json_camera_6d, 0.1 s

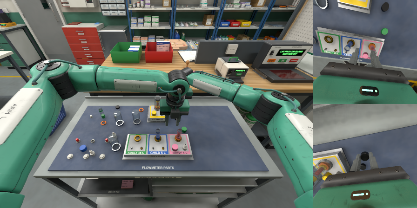R 148 11 775, 0 76 65, 100 1 -1, 26. L 70 85 553, 0 75 67, 100 0 -1, 36. Base. Head 0 41. Camera 577, 0 -75 -66
{"right": {"position": [0.148, 0.011, 0.775], "rotation": [0.010, -0.653, 0.757, 1.000, 0.007, -0.007], "gripper": 0.026}, "left": {"position": [0.070, 0.085, 0.553], "rotation": [0.006, -0.666, 0.746, 1.000, 0.002, -0.006], "gripper": 0.036}, "base": [0.000, 0.000, 0.000], "head": [0.001, 0.717]}

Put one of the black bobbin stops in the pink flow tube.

{"right": {"position": [0.139, 0.021, 0.723], "rotation": [0.009, -0.649, 0.761, 1.000, 0.007, -0.006], "gripper": 0.018}, "left": {"position": [0.018, 0.071, 0.569], "rotation": [0.006, -0.666, 0.746, 1.000, 0.002, -0.006], "gripper": 0.036}, "base": [0.000, 0.000, 0.000], "head": [0.001, 0.717]}
